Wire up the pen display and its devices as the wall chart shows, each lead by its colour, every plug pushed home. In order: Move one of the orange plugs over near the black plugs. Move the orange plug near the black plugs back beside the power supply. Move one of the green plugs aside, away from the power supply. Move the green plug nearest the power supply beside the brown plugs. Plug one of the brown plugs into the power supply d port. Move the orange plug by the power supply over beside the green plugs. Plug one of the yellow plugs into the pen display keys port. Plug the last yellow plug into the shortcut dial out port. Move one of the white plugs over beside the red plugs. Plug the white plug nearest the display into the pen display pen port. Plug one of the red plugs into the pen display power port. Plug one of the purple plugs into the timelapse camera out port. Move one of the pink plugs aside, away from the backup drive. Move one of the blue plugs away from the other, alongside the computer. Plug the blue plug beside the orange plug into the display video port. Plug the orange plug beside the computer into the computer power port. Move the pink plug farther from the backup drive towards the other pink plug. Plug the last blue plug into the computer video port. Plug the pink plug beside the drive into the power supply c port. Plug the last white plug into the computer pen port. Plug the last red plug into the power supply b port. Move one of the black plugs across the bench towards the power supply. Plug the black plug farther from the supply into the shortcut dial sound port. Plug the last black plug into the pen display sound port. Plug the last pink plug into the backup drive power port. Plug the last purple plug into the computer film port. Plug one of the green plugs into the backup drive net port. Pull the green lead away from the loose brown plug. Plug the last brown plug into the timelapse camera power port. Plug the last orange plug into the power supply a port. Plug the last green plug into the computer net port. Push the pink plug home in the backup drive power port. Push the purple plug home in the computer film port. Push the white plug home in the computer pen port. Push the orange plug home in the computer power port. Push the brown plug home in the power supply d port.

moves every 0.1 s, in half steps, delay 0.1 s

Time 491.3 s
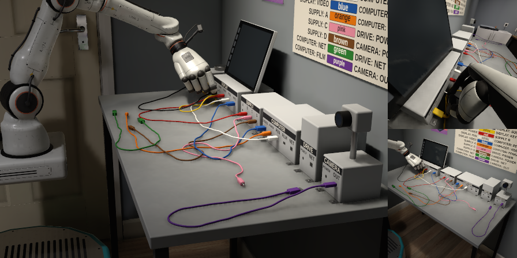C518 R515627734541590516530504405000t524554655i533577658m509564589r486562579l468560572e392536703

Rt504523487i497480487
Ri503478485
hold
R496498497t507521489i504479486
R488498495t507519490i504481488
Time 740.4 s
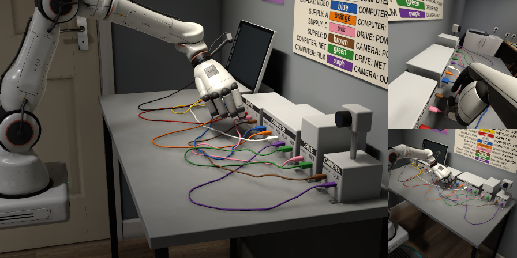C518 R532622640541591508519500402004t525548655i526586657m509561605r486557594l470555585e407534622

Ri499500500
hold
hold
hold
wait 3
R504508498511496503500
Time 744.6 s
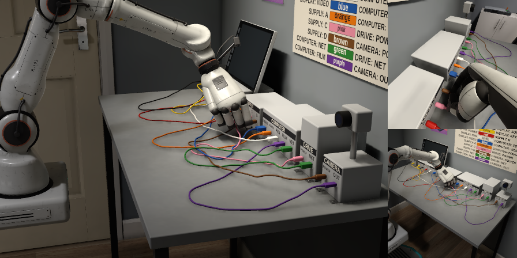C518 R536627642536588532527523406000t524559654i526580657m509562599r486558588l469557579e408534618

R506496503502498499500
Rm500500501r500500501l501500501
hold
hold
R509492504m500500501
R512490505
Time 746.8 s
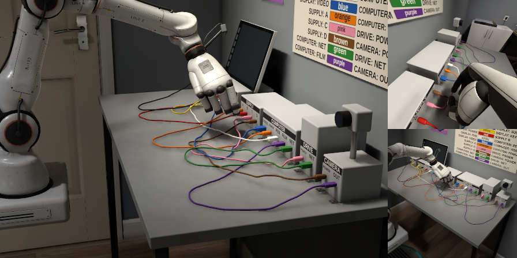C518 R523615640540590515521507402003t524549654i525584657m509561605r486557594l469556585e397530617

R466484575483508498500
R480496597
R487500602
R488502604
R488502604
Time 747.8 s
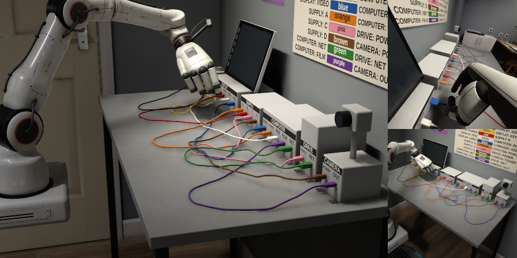C518 R518617692541591506516499401003t524549654i525584657m509561605r486557594l469556585e412545646

hold
hold
R499498498
R495494498502498499500
R473464492
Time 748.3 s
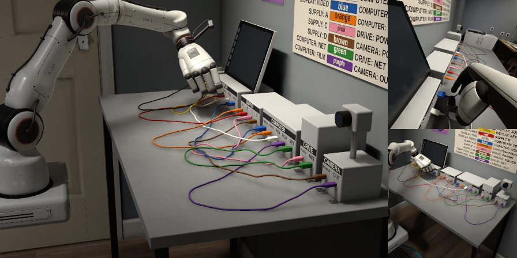C518 R519617694541591507517499402003t524549654i525584657m509561605r486557594l469556585e413546647

R448436487
R420442491502500499500
R407470500502500499500
R410500531
R425518554
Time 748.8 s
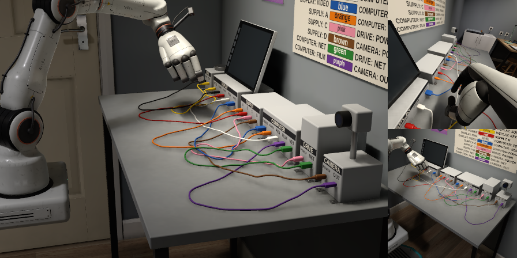C518 R499607695543590509519501402003t524549654i525584657m509561605r486557594l469556585e400537639

R457520542
R487508514
hold
hold
hold
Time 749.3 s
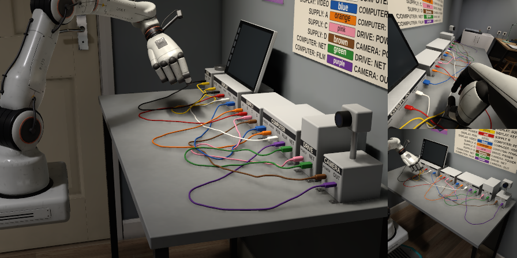C518 R493610701542590508518500402003t524549654i525584657m509561605r486557594l469556585e400538642

hold
B500504500
B500515500
B500531500
B500545500
B500552499
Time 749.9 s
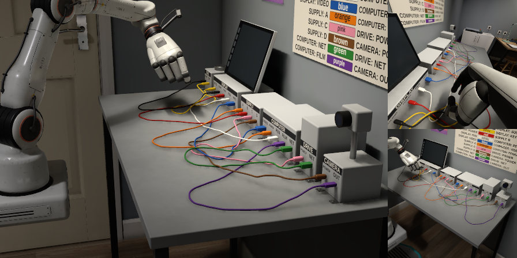C518 R491609709542590509518501402003t524549654i525584657m509561605r486557594l469556585e397538654

B500553499
B500549500
B500537500
B500523500
hold
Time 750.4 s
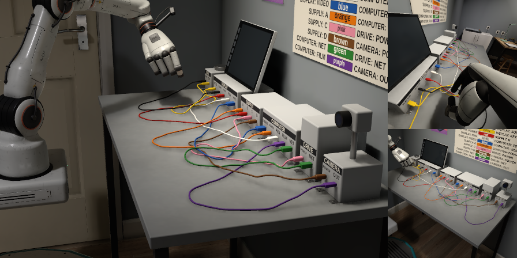C518 R486610734542590508518500402003t524549654i525584657m509561605r486557594l469556585e392538676

hold
hold
hold
hold
hold
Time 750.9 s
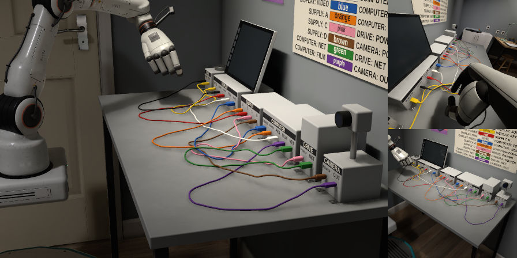C518 R486610734542590508518500402003t524549654i525584657m509561605r486557594l469556585e392538676

hold
R525508521
R551516545
R563522557
R561518554500500500500
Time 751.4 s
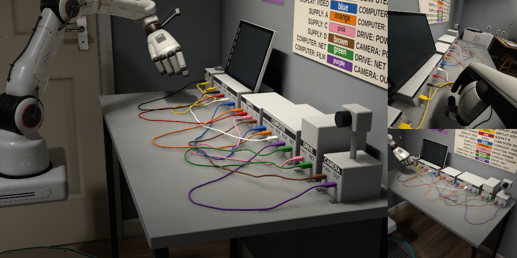C518 R494613743541591507518500402003t524549654i525584657m509561605r486557594l469556585e399546685

R562520551
R560522547
R538516527
R514504509
hold
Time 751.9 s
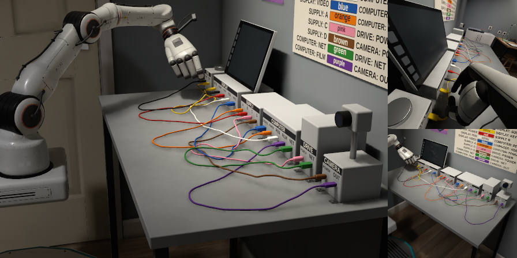C518 R506617753541591507517500402003t524549654i525584657m509561605r486557594l469556585e408560696

hold
hold
R499498498500500500500
R503502476t500499500i500501500
R511510435500498500500
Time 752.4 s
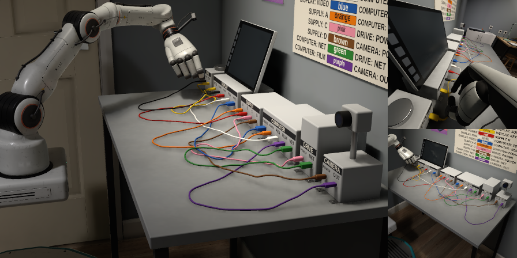C518 R506618751542591507518500402003t524549654i525585657m509561605r486557594l469556585e408559695

R515512415
R512510421
R507508442500498500500
R505506459
R504502473
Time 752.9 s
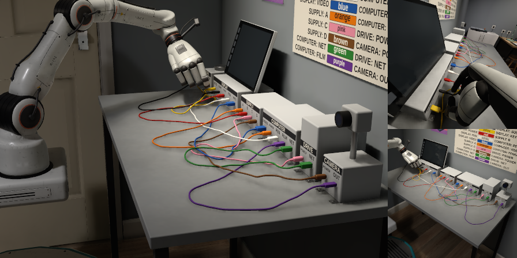C518 R510621734542590509520501402004t524548654i525585657m509561605r486557594l469556585e405547683

R501498488
hold
hold
hold
R484470458500502500500
R473444417500504500500
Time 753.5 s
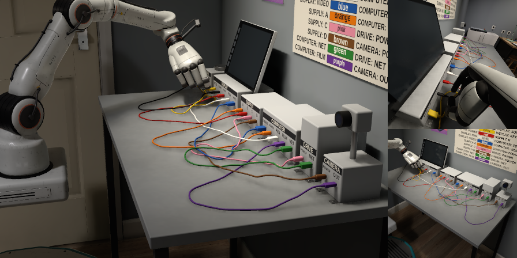C518 R510621732541591508520500402004t524548654i525585657m509561605r486557594l469556585e404545680

R481440390
R495464382
R511482378
R520492378
R523496378498502501500
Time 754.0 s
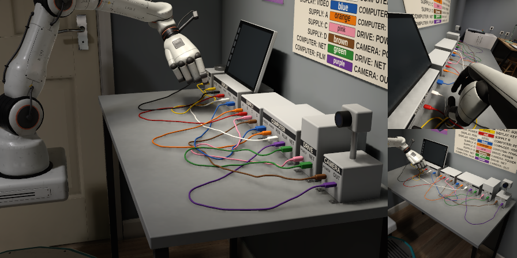C518 R509611702542590509519501402004t524548654i525585657m509561605r486557594l469556585e394533661

R524498376
R524496376
R525496378
R523498378
R526498375
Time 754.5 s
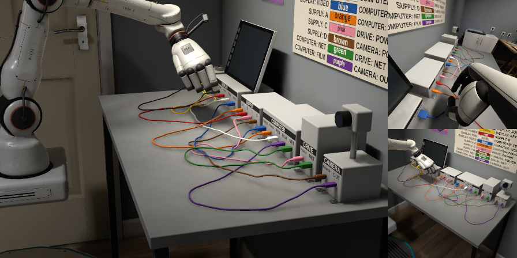C518 R516611669541591509518501402004t524548654i525585657m509561605r486557594l469556585e389530650

R524498376
R524496376497502499500
R523498378
R525498378
R525498378
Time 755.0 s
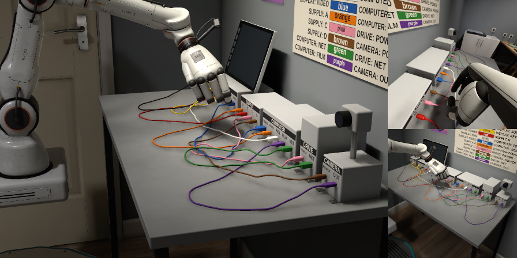C518 R524611637541591508518501402004t524548654i525585657m509561605r486557594l469556585e389530644

R525498378
R523498378
R523496378
R524498376
R525498378
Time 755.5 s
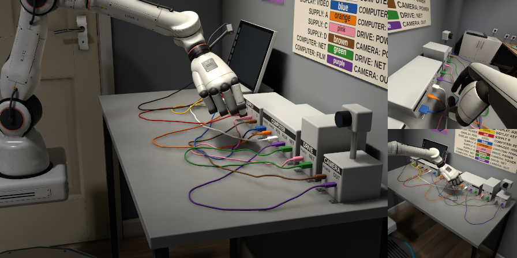C518 R531611604541591508518501402004t524548654i525585657m509561605r486557594l469556585e395531637

R525498378
R526498379
R528500378
R530502379
R539508386
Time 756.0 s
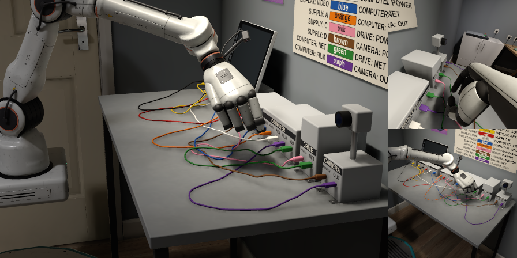C518 R539611571541591508518501402004t524548654i525585657m509561605r486557594l469556585e407537627

R547514389
R554518389
R551518397
R530512438
hold
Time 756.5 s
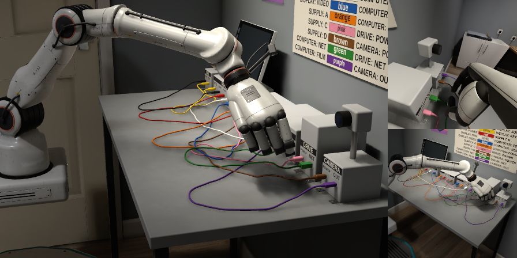C518 R552616543540591508518501402004t524548654i525585657m509561605r486557594l469556585e423552613

hold
hold
R500498500
R500498500500500500500
R483480507t500494501i499505500
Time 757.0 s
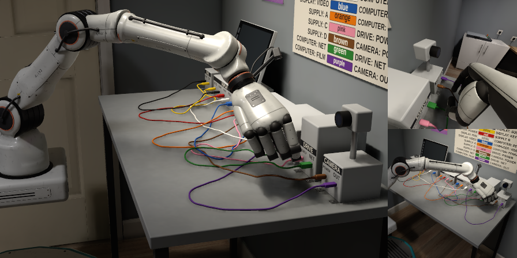C518 R553616542542591507518500402004t524548654i525585657m509561605r486557594l469556585e423552614

R455448517t500489501i499511500
R436424528t499484502i498515500
R430426535t495484510i497516510
R430434542t497488511i498508509
R428440552t497494509i499505508
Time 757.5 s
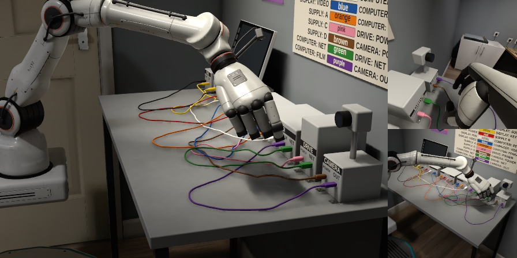C518 R539601549543590507517499402032t521530661i522604663m509561605r486557594l469556585e407538621

R428444559t498498503i499502503
R428448564t498500500
R432450564
R432450564t502499500
R430450565
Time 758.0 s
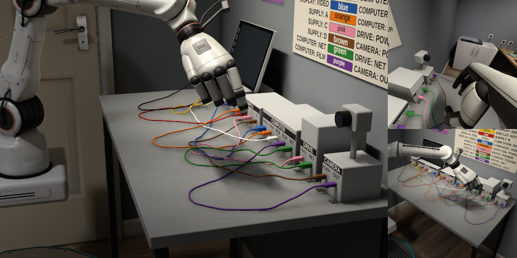C518 R520587564543590506517499401037t519526666i521607668m509561605r486557594l469556585e386529633

R428450564
R444460548
R475482525
hold
hold
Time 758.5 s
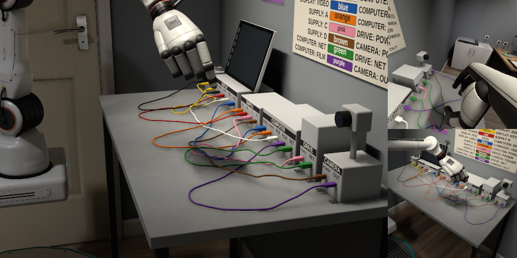C518 R507578576542590507517499402038t521525667i521607668m509561605r486557594l469556585e373527638

hold
hold
R498498501
R499498503
hold
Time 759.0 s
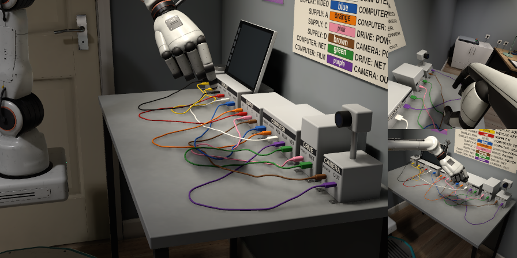C518 R507578576542591507518500402038t521525667i521607668m509561605r486557594l469556585e374527638

R499498503
hold
hold
hold
hold
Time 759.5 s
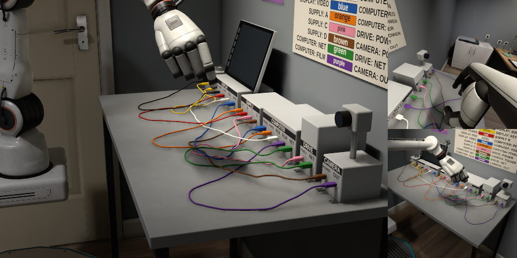C518 R508578576542591507518500402038t521525667i521607668m509561605r486557594l469556585e374527638

hold
hold
hold
hold
hold
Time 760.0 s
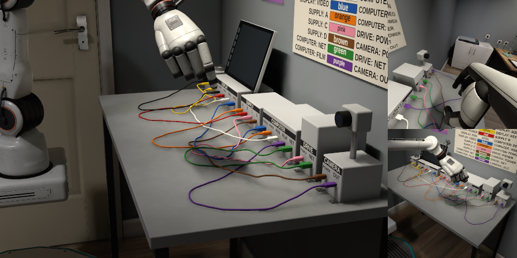C518 R508578576542591507518500402038t521525667i521607668m509561605r486557594l469556585e374527638

done
